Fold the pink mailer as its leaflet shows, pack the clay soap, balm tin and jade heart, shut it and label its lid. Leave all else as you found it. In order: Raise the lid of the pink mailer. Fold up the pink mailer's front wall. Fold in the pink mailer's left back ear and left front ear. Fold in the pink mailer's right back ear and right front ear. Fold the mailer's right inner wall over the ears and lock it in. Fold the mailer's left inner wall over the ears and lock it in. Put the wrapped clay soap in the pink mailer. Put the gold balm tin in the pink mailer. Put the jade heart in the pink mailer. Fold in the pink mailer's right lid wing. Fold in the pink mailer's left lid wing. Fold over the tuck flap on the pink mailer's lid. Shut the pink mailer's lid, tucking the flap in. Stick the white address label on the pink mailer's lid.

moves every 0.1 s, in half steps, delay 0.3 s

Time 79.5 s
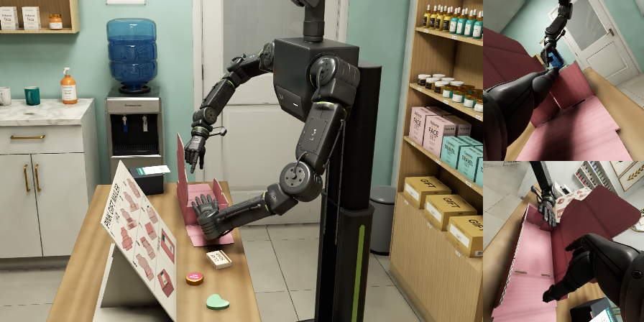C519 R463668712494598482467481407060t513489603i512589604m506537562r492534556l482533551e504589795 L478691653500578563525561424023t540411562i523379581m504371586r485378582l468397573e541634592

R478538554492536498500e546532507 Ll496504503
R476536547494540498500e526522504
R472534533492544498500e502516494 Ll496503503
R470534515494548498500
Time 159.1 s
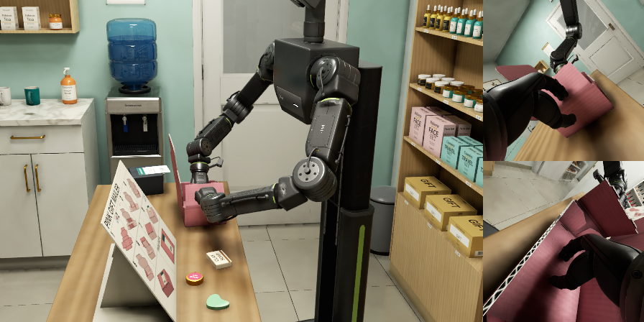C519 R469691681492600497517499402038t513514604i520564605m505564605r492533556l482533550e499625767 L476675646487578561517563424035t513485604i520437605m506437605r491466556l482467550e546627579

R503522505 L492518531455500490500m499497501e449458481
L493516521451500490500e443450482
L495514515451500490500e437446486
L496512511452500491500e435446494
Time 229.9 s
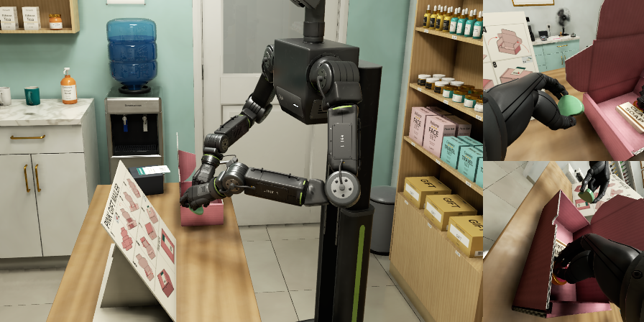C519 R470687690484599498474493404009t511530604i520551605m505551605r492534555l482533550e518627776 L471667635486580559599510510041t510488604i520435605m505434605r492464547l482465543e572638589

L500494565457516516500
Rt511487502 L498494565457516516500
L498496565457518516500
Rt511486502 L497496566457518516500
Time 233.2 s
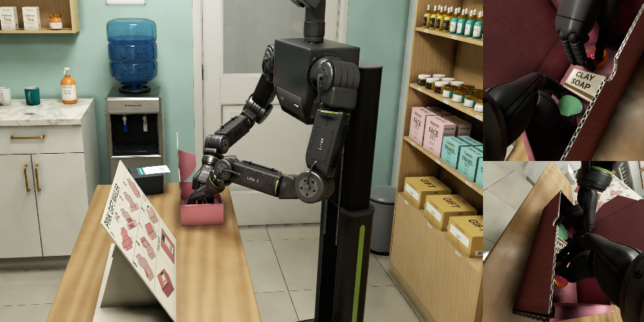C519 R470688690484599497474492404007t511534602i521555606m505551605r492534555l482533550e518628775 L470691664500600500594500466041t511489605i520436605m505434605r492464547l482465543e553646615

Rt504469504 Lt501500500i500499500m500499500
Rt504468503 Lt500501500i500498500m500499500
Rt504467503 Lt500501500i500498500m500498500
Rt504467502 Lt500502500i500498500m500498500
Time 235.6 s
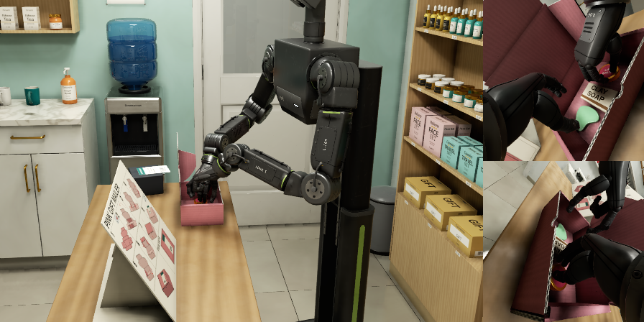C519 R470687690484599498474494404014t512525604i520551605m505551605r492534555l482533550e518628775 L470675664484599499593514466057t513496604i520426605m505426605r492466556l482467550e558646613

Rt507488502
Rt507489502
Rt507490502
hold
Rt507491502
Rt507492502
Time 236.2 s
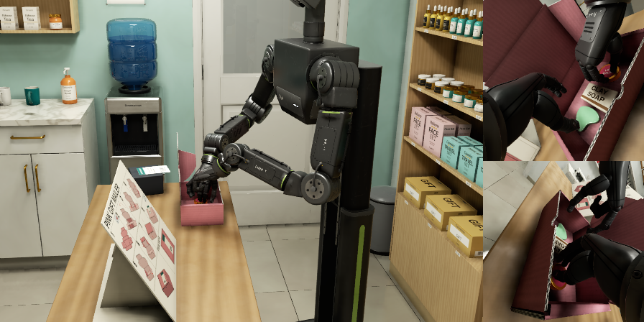C519 R470687690484599498474494404013t513525604i520551605m505551605r492534555l482533550e518627776 L470675665484599498593514466057t513496604i520426605m505426605r492466556l482467550e558646613

hold
Rt507493502
hold
Rt507493502
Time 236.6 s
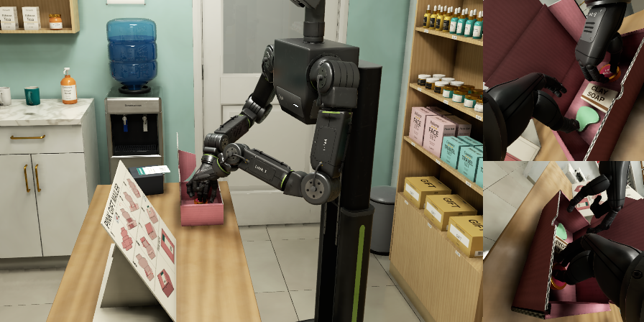C519 R470687690484599498474494404012t513526604i520551605m505551605r492534555l482533550e518627776 L470675665484599498593514466057t513496604i520426605m505426605r492466556l482467550e558646613

R501520503t507493502 L504492499499500504500t500496500i500503500m500504500
R501512503t507494502 L518460495499498516500t500490500i500509500m500510500e530500485
R502502501t506494502 L535436482502498526500t500488500i500511500m500512500
R502494501 L548434448514494521500t500489500i500511500m500510500
R504488499498504499500 L552452416527490509500t500494499i500503499m500503499r500500499
R504488501499516497500t503495501 L544474397535488495500t500502500i500501500m500501500r499500500
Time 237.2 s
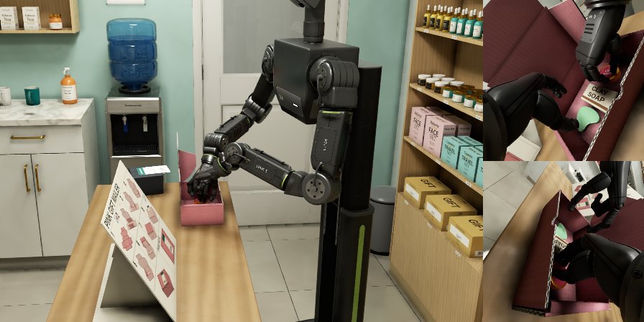C519 R470687691484599498474494404011t514527605i520551605m505551605r492534555l482533550e518627776 L471672664480598498592518467045t513490605i520432606m505432605r492466556l482467550e562646611

R502490501499528497500t498501500 L529490396540488488500t500499500i500502500m500502500
R499496502501536496500t495505499 L514502406541488484500t501490498i499507499m500506499r500500499l501500499
R499498502501540496500t495506498 L501510414543486484500t499500500i500501500m501500500r501500500l501500500
R499500504501542496500 L489514423543486483500t500498500i500501500m500501500
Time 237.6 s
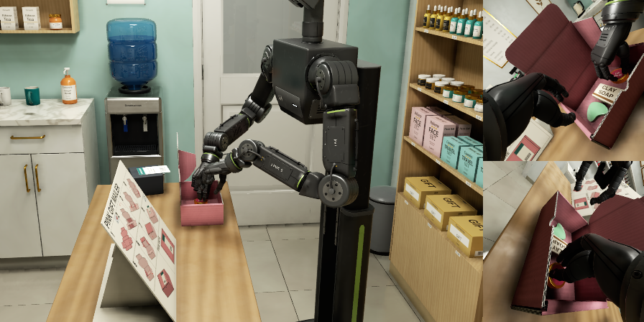C519 R470685691485599498470493405017t519522606i520551605m505551605r492534555l482533550e520628776 L479665652475596511593526475033t513484604i520438605m505438605r492467555l482467550e573642597

R499500504501542496500t498502499 L479516430543486483500t499503501i501498501m500498501r500500501l500500501
R499500504501542496500 L466516436541486484500
R499500504501542496500 L451514444541486484500
R497498503501542496500 L428514456543486484500
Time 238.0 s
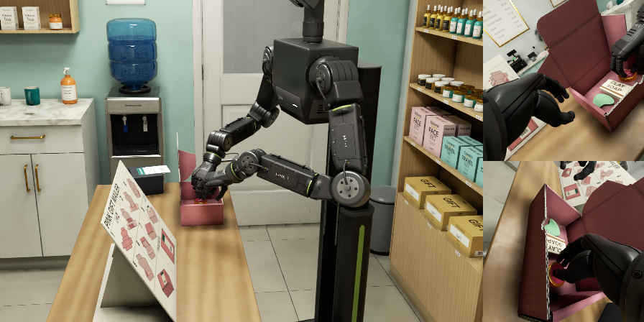C519 R470685691488599501449495414011t513527604i520551605m505551605r492534555l482533550e528633771 L479666639483593532597522488027t513480604i520441605m505441605r492467555l482467550e575636586

R499500504501538496500 L412510472540488486500
R499504502501526498500 L411506496529490488500
R501508503 L421502523517494493500
R501510503 L447500552508496496500
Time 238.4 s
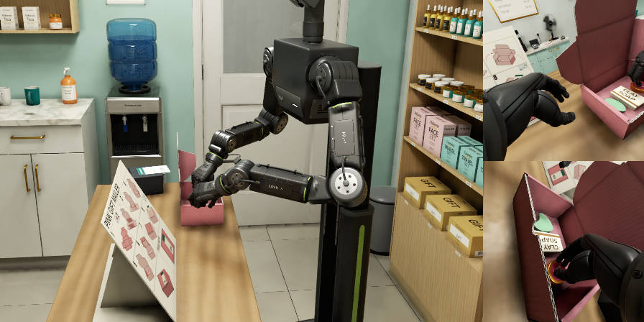C519 R469685692491600504431497428011t513528604i520551605m505551605r492534555l482533550e536638764 L470668631489584553599514499028t512481604i520440606m505440605r492467556l482467550e566633582

R503510503 L471500564
L488498551
hold
hold
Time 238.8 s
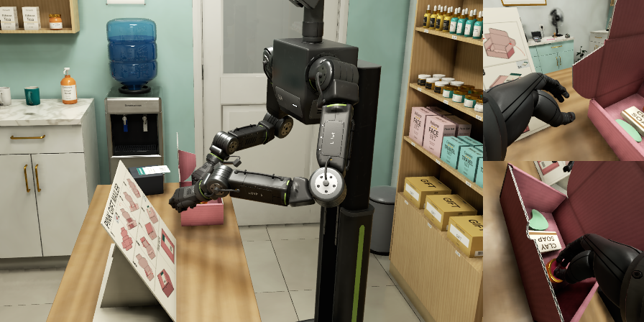C519 R469686692492600505425497434011t513528604i520551605m505551605r492534555l482533550e538639762 L458669635490579561600509504028t512481604i520440606m505440605r492467556l482467550e556636587

R501500498
hold
hold
hold
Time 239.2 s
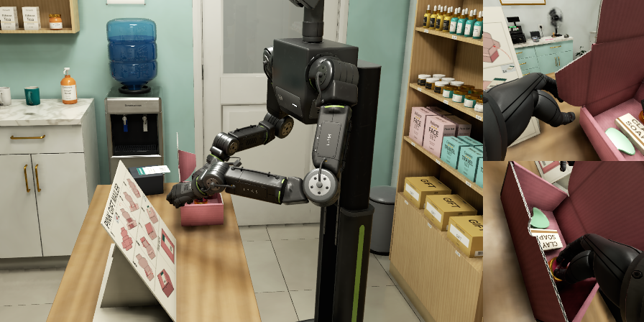C519 R469687692492600505425497434011t513528604i520551605m505551605r492534555l482533550e538639762 L457669640490579561599509504028t512481604i520440606m505440605r492467556l482467550e555637590

L504500501
L506498502
hold
hold
hold
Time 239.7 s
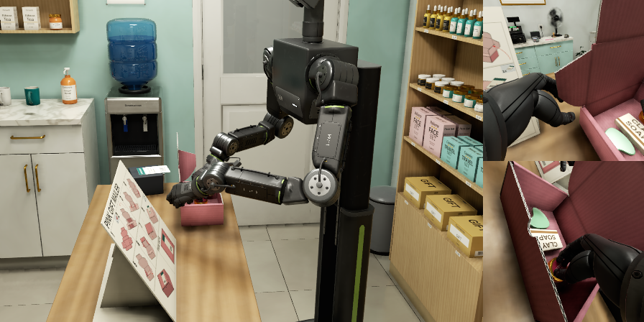C519 R469687692492600505425497434011t513528604i520551605m505551605r492534555l482533550e538639762 L457669640490579561599509504028t512481604i520440606m505440605r492467556l482467550e555637590

hold
R502504501
R502508501
R502514501
R502518501
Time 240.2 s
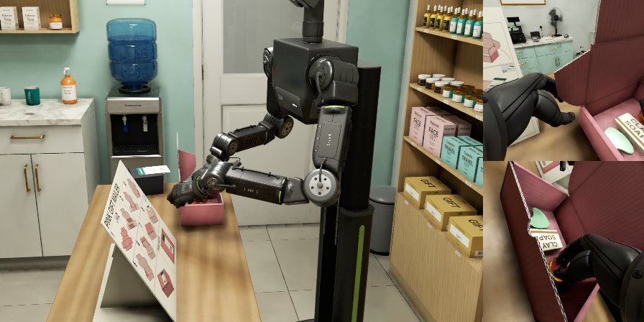C519 R469687692492600505425497434011t513528604i520551605m505551605r492534555l482533550e538639762 L457669640490579561599509504028t512481604i520440606m505440605r492467556l482467550e556637590

R502520501
R501522503
hold
R499524502t502500501
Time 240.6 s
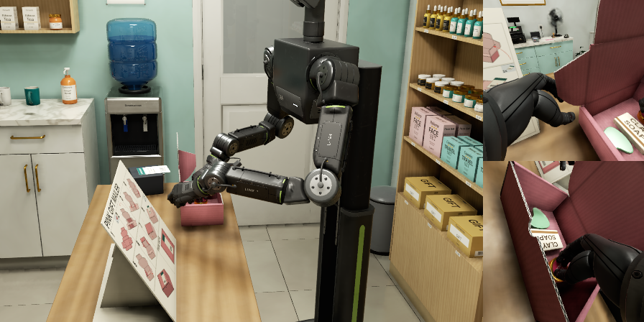C519 R469687692492600505425497434011t512528604i520551605m505551605r492534555l482533550e538639762 L457669640490579561599510504028t512481604i520440606m505440605r492467556l482467550e556637590

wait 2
Rt503500501
Ri501500500
R499524504
Rt504500501
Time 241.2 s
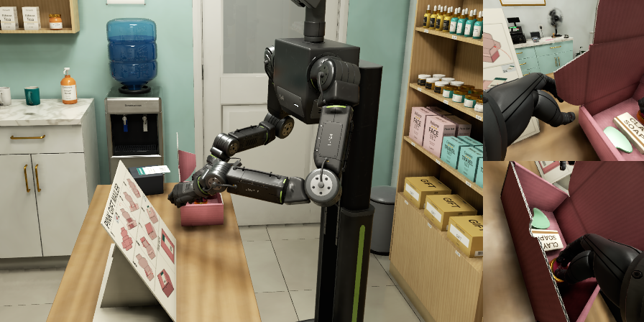C519 R469687692492600505425497434010t511528604i520551605m505551605r492534555l482533550e538639762 L458668640490579561599510504028t512481604i520440606m505440605r492467556l482467550e556637590

Rt504499501
hold
Rt505499501i500501501 L502502501501502503500
L518502502501508504500
Rt505498501 L535504503501516511500
L545506504499524516500
L547506505500530521500
Rt506499500 L542506507500536525500i499503499
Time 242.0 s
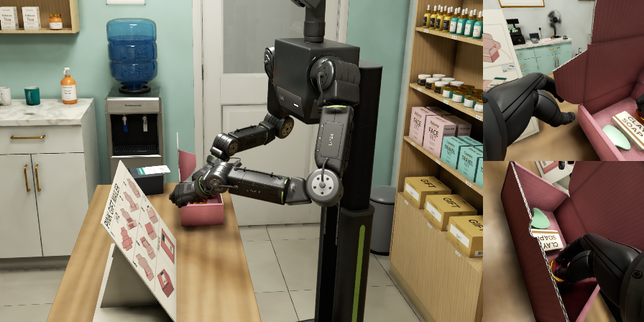C519 R469687692492600505425497434010t511528605i520550605m505551605r492534555l482533550e538639762 L460669640490578561599512501029t512481604i520439606m505440605r492467556l482467550e558637588

Ri500502500 L536502512501536530500
L530498518497536535500i499506499
Rt507499501i499503500 L524494524496532539500i500507499
L516490535495528541500
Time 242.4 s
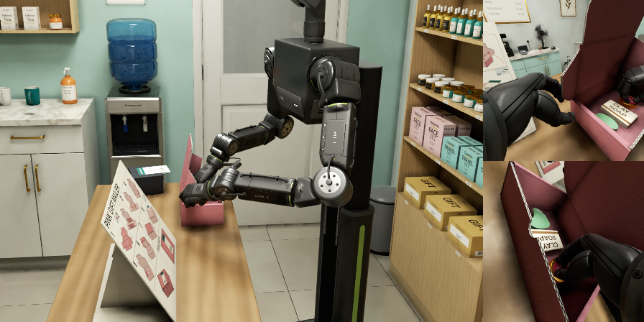C519 R469687692492600505425497434010t511527604i520549605m505551605r492534555l482533550e538639762 L468669641491577563595526483030t512481604i519436606m505440605r492467556l482467550e561632581

Rt507499501i500503501 L509488543493522542500i501505499
L497488547489506541500i501503499
Rt508499501 L489492547485492541500
L481494546485478539500i501499500
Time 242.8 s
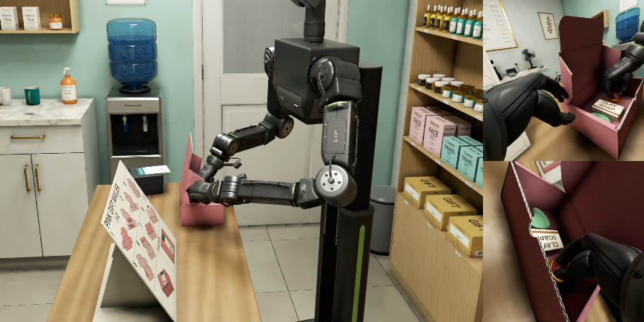C519 R469687692492600505425497434010t512528604i519551605m505551605r492534555l482533550e538639762 L471668646484576563583545467027t512481604i519443605m505440605r492467556l482467550e563633581

L475494544483472539500i501497501
L471496543484468535500i501496501
Rt508498502 L467498538483464532500i501495501
L466504533483458526500
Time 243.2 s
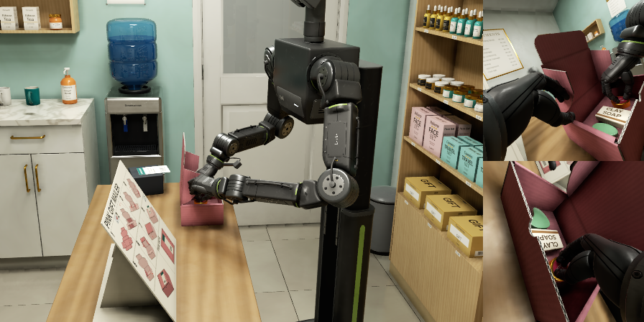C519 R469687692492600505425497434010t512528604i520551605m505551605r492534555l482533550e538639762 L468667653462575554574560469026t512481604i520445604m505440605r492467556l482467550e566637588

L464510528482456522500i500498501
L462516521484454516500
L459518516486458512500
Rt507495501 L458520514487462506500i499499500m501498500
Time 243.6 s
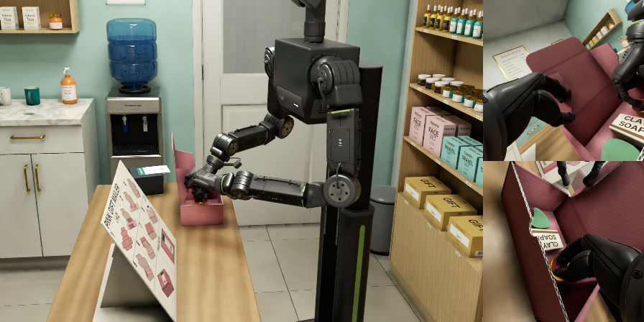C519 R469687692492600505425497434009t513530605i520552606m505551605r492534555l482533550e538639762 L463666658440571538568570478027t512481604i521441605m505441605r492467556l482467550e573646611

L468516508491472501500
Rt507494501i500499500 L496508501499496496500
Rt506494501 L528498492507520492500i500501500e511502426
Rt506493501 L549490486512538489500m500498501e511498354
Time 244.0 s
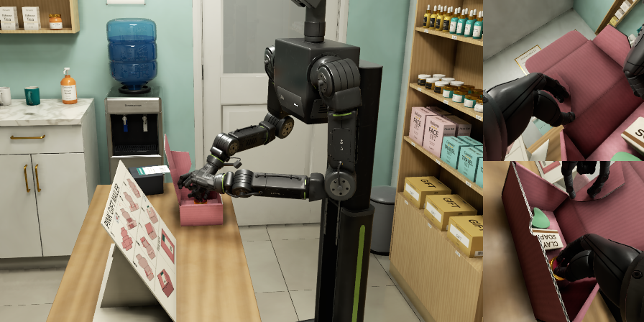C519 R469687692492600505425497434009t513530604i520552606m505551605r492534555l482533550e538639762 L457668660430569519568573487028t512481604i520440605m506441604r492467556l482467550e574647633

L559488481515544486500e503486322
L563490480516546482500m499498501
Rt505494502i500500501 L566494479518544476500m499499501
Rt505494502 L566498479517542472500i500499500m500501500
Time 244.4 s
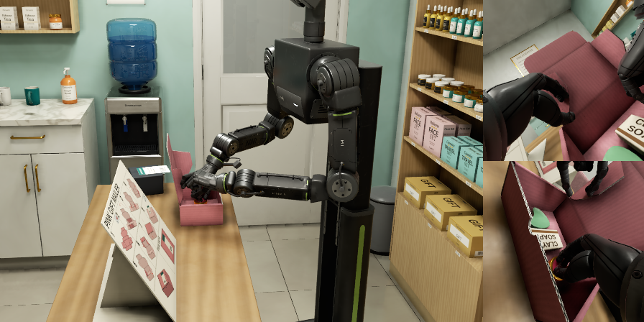C519 R469687692492600504425497434010t514529604i520551605m505551605r492534555l482533550e538639762 L463667660437571532569570481028t512481604i520441605m506440605r492467556l482467550e576647618

L560502477516536471500
Rt504494502 L540504481511524478500
hold
Ri501502500
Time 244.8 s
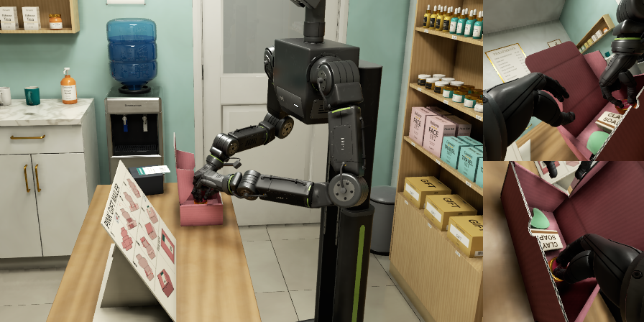C519 R469687692492600504425496434010t514528604i520550606m505551605r492534555l482533550e538639762 L474666657456574551572563471028t512481604i520440605m505440606r492467556l482467550e573639590

hold
Rt503493502i501502500
hold
hold
